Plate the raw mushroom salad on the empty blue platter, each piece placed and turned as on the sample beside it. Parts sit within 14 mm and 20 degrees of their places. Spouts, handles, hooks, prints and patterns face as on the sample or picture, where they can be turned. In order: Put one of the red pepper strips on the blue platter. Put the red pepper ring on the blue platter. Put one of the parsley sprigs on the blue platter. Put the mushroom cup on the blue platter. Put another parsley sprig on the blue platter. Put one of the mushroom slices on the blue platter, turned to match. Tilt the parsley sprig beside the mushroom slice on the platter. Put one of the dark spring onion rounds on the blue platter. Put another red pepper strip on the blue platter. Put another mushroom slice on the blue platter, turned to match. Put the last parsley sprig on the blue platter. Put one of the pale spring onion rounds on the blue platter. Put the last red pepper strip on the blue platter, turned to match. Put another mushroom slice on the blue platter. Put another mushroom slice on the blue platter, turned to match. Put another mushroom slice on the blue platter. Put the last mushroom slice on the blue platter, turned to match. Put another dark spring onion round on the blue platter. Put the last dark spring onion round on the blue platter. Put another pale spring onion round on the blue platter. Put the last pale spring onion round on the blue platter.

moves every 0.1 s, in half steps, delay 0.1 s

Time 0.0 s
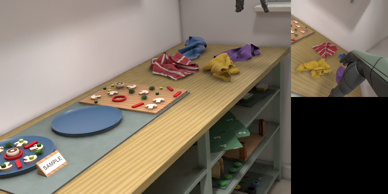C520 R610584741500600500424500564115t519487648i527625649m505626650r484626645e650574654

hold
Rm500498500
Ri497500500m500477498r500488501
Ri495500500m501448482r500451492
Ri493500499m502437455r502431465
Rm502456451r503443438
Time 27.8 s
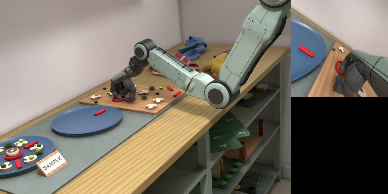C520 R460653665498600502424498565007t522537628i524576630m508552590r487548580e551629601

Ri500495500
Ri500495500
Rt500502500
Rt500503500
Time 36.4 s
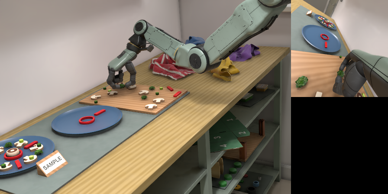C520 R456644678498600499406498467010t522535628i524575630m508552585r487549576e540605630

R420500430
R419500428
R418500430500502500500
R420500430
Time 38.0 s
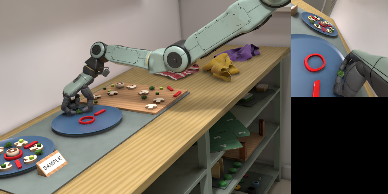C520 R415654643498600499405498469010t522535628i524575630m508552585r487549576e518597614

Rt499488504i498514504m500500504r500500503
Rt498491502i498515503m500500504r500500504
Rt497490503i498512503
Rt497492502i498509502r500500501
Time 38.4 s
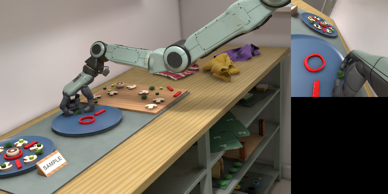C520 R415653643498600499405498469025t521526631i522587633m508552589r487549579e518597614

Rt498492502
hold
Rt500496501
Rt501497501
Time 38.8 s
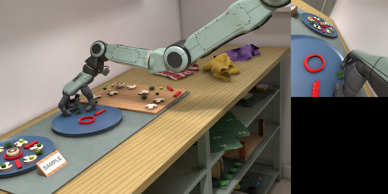C520 R415653643498600499405497469035t518519632i521595634m508552589r487549580e518597614

Rt504497501i500501500
hold
R502504500t504498501i500499500
R502494500
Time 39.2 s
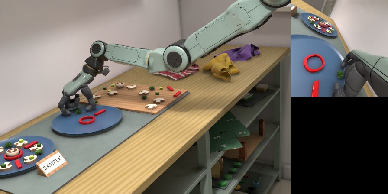C520 R415653643498600499405498469036t520519632i521595634m508552589r487549580e518597614

R505478507500502500500i500498500
R510458519500504502500t500501501i500498500
R522456538500508500500t499503500
R536468562500514500500
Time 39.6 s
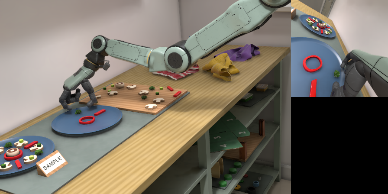C520 R417647646497600500404497471035t522518634i521593635m508552589r487549580e519598615

R543482577500516500500
R546492583500518500500
R546498583500518500500
R546500583500518500500
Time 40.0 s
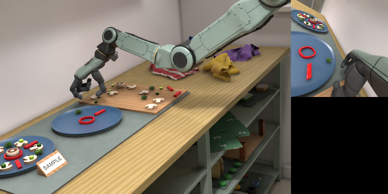C520 R427643662497600500401497483033t522520633i521593635m508552589r487549580e524600620

R546500583500518498500
R546500583500518498500
R546500583500518500500
R546500583500518500500
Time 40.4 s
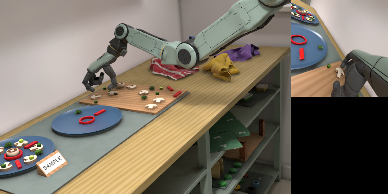C520 R437643681498600500400498497033t522520633i521593635m508552589r487549580e530599627

R548500583502518500500
R546500581502518500500
R543502575500518500500
R538506566500518500500
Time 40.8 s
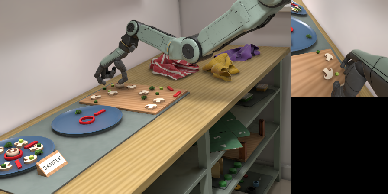C520 R447643699497600500401497511033t522520633i521593635m508552589r487549580e535597635

R527510549502514500500
R517512528
R509510515
hold
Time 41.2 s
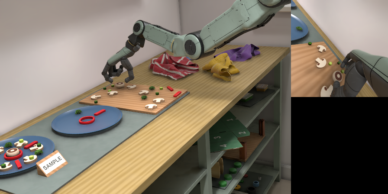C520 R453645708497600500402497519033t522520633i521593635m508552589r487549580e538595639

hold
hold
R500512498t500503496i501496496
R500522500500500498500t501507496i502493496
R500524500t501509497i502491497
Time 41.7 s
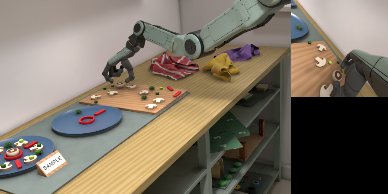C520 R453647708497600501402497519031t522521632i521591633m508552589r487549580e538594639

R500518500t500509498i501491499
Rt500506499i500495500
Rt499495502i500499500
R500504500i501498499m500500498r500500497
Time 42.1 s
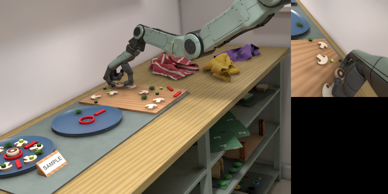C520 R453650708498600501402498519019t522529629i523583631m508552589r487549580e538594639

Ri500498499m500500496r500500496
Rt501502498i500496500
Rm500500496r500500497
R500494500m500500497r500501497
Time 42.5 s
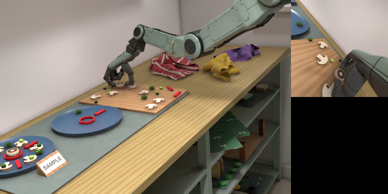C520 R453650708498600501402498519023t521525630i523581630m508552586r487549576e538594639

R500482498
R497468488i501496498m500500499
R491458473
R483464448
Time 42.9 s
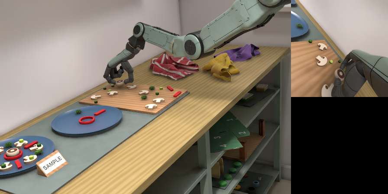C520 R453647707498600501402498519021t522526629i523581631m508552583r487550573e538595639

R477474425
R473488411
R471496405
R471500403
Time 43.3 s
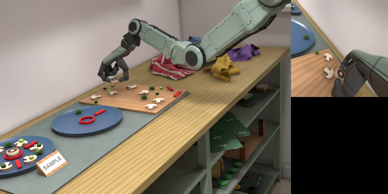C520 R448641693498600501402498519021t522526629i523580630m508552583r487550573e537604630

R469502403
R469500403
R471500403
R471500403
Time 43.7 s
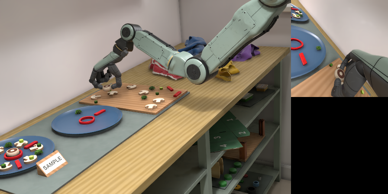C520 R442641671498600501402498519021t522526629i523580630m508552583r487550573e536612617

R471500403
R469502403
R469500405
R471500403
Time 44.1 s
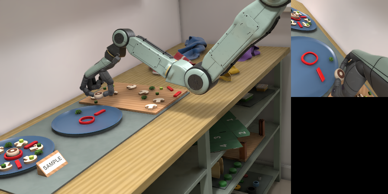C520 R435641650498600501402498519021t522526629i523580630m508552583r487550573e534617606

R471500405
R474512413
R477524427
R485536450
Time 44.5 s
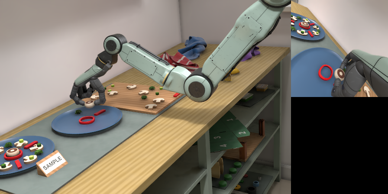C520 R429642629498600501402498519021t522526629i523580630m508552583r487550573e533620596

R491540471
R497534488
R500522498
hold
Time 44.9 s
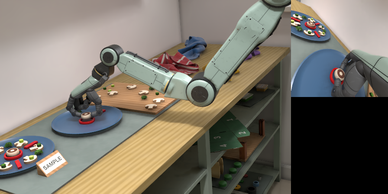C520 R426650621498600501402498519021t522526629i523580630m508552583r487550573e534622592

R500502502
hold
R500500500
Ri500498499
Rt499500500i500499500
R500502500t500499500i500501500
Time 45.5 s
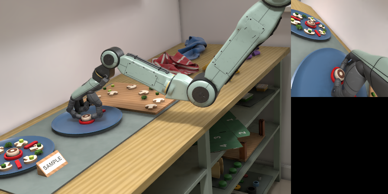C520 R426651621498600501402498519021t522526629i523580630m508552583r487550573e534622592

R500500500
R500498500t500499500i500501500
R500494500t500499500i500501500
R500490500t500496500i500503500
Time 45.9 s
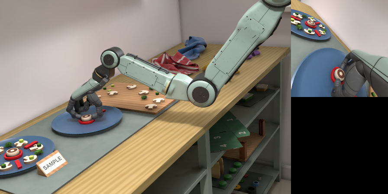C520 R426651621498600501402498519023t522525629i523582630m508552583r487550573e534622592

R500482500500504500500t498494506i499508501m500500502r500499502
R504476502500508500500t497495506i498509504m500500504r500499504
R513468513500516500500t497498503m500500505r500499505
R527464531500524500500t500501499m500500504
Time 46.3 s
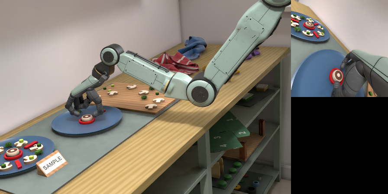C520 R426647622498600501402498522032t520519634i522590632m508552585r487549575e534622592

R545472551500532500500t501501498r500500502
R560484566500536500500
R567494575500538500500m500500501r500500501
R571500579500538498500
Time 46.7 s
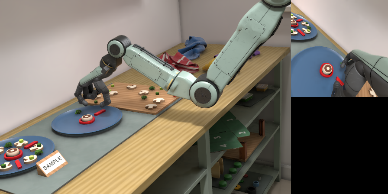C520 R436641632498600501410497543033t521520633i521592634m508552589r487548579e537624593

R571502577500538498500
R569500577500538498500
R571502579500538498500
R571502579500538498500
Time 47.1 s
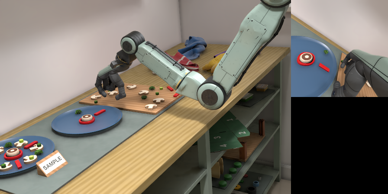C520 R451641649498600501426498567033t520520633i521592634m508552589r487548580e544627596

R571502577500538498500
R571500577502538498500
R571500577502538498500
R569500579500538498500
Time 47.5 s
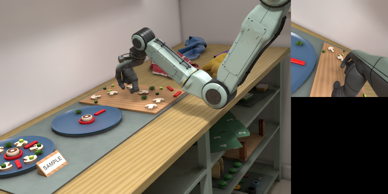C520 R467641666499600502449498586033t520520633i521592634m508552589r487548580e549628600

R567500579500538498500
R567502575500538498500
R558506564502538498500
R545508551502534500500
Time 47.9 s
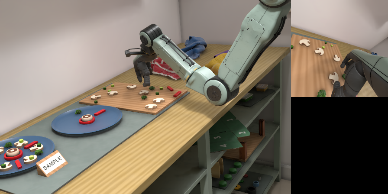C520 R482642683499600501475499597033t520520633i521592634m508552589r487548580e551627605

R529512533502522500500
R516512518
R507508507
hold
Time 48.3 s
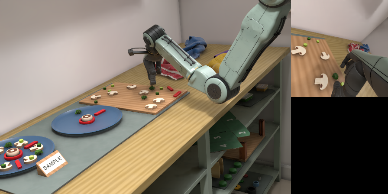C520 R489644691499600502492498600033t520520633i521592634m508552589r487548580e552627608

hold
R498508500t501502497i500499497
R498514500t502505496i501495496
R500516500t501508497i501492497
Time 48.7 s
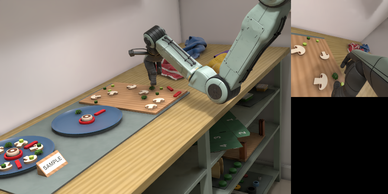C520 R490645691500600503492497600032t521521632i521592634m508552589r487548580e552627607

R500516500t501510499i502490499
R500516500i501490500
R500518500i501495500
R500518500t500504500i500496500
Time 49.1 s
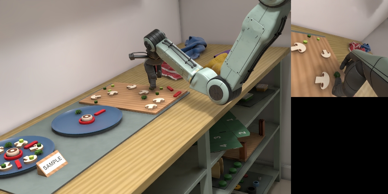C520 R490648691500600503492497600016t522531629i523580631m508552589r487548580e553628606

R500518500t500496499i500498499r500500499
R500514500500500500500t500497499i500497499m500500498r500500498
R500510500t500500499i500499500m499500500r500500501
R500506500t500504500m500500501r500500501
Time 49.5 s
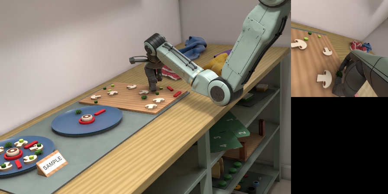C520 R490652691500600502492498600014t522531628i524576630m508552589r487548579e554629606

R500504500t500504500
Rt500499500i500499499m500500499r500500499
Rt500499500m500500497r500500498
R500494500i500499500m500500497r500500497
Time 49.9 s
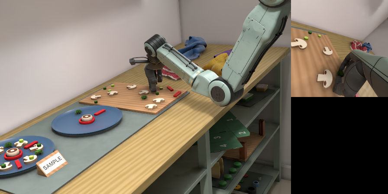C520 R490653691500600503492497600011t522534628i524576630m508552589r487548579e555629605

R498486498t500501500m500500497
R495472491r500501498
R492462483
R481462466500498500500t500502500i500501500m500500504r500500503
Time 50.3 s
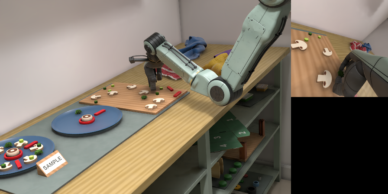C520 R489650690500600502492498600011t522534628i524575630m508552585r487549576e554629606

R469470447498496500500t500501500i500500499m500500503r500499503
R459484426498496498500m500500501r500500501
R452494413500496498500i500499500m500500498r500500498
R449500407500496500500
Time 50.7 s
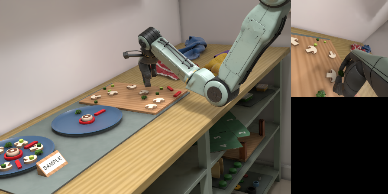C520 R483643679500600502490498599009t522535628i524575629m508552588r487549579e550628602

R447500404500496500500m500500498r500500498
R445500404498496500500
R445500404498496500500
R447500404498496500500
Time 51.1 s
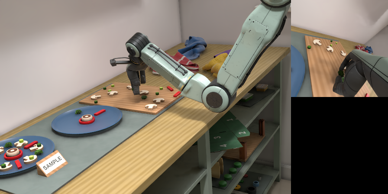C520 R471643658500600503487497599009t522535628i524575630m508552585r487549576e546629594

R445500404498496500500
R447500406498496500500
R449502407500496500500
R454514417500496500500
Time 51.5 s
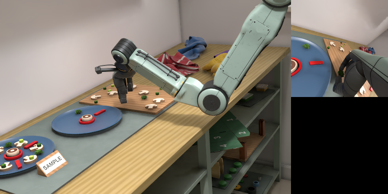C520 R459643637500600502484498599009t522535628i524575630m508552585r487549576e541628586

R460526432498496500500
R476536455498496502500
R488540477
R495534491
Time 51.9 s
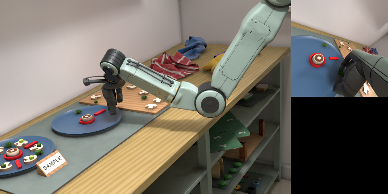C520 R451648622500600503482497598009t522535628i524575630m508552585r487549576e538627579

R498522498
hold
hold
hold
